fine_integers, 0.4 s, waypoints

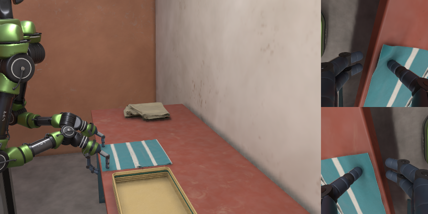R 401 -125 804, 39 -5 -92, -91 16 -39, 38, tips 0 -29 145, 12 26 146, -12 26 147. L 399 138 804, 39 5 -92, 90 17 39, 40, tips 0 30 145, 12 -27 147, -12 -27 147. Base. Camera 335 -1620 1539, 23 93 -28, 97 -24 0
40062,-12470,80382,-18291,21726,-4234,3820,0,-2899,14495,1152,2629,14631,-1151,2633,14655,39891,13846,80364,18163,21828,4238,4032,0,3017,14544,1152,-2722,14653,-1152,-2726,14652,0,0,0

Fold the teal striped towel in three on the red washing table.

39410,-12627,80229,-17825,21121,-5227,2282,0,-2369,14576,1151,2065,14707,-1152,2050,14731,39154,13914,80225,17593,21283,5284,2986,0,2410,14453,1152,-2222,14653,-1152,-2226,14652,4,-4,0
